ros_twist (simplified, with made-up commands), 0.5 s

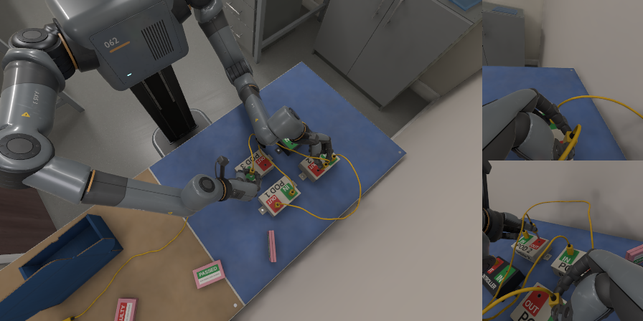R 574 56 109, -42 58 -70, 90 35 -25, 3, tips 16 33 123, 24 58 125, 6 45 63, -14 43 56. L 687 270 107, 71 -15 -69, 2 -97 23, 3, tips 17 -33 123, 25 -59 124, 6 -45 63, -14 -43 56. Base. Camera 714 -88 800, -27 20 -94, 61 80 -1

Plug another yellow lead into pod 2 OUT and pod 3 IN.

right_twist: {linear: {x: -0.002, y: 0.001, z: -0.022}, angular: {x: 0.08, y: -0.05, z: 0.00}}
right_gripper: {position: 0.000}
right_thumb: {thumb_x: 0.000, thumb_y: 0.000, thumb_z: 0.000}
right_index: {index_x: 0.000, index_y: 0.000, index_z: 0.000}
right_middle: {middle_x: 0.000, middle_y: 0.000, middle_z: 0.000}
right_ring: {ring_x: 0.000, ring_y: 0.000, ring_z: 0.000}
left_twist: {linear: {x: -0.006, y: -0.001, z: -0.018}, angular: {x: 0.14, y: -0.01, z: 0.00}}
left_gripper: {position: 0.000}
left_thumb: {thumb_x: 0.001, thumb_y: -0.003, thumb_z: 0.000}
left_index: {index_x: 0.000, index_y: 0.003, index_z: 0.000}
left_middle: {middle_x: 0.000, middle_y: 0.000, middle_z: 0.000}
left_ring: {ring_x: 0.000, ring_y: 0.000, ring_z: 0.000}
cmd_vel: {linear: {x: 0.000, y: 0.000}, angular: {z: 0.000}}
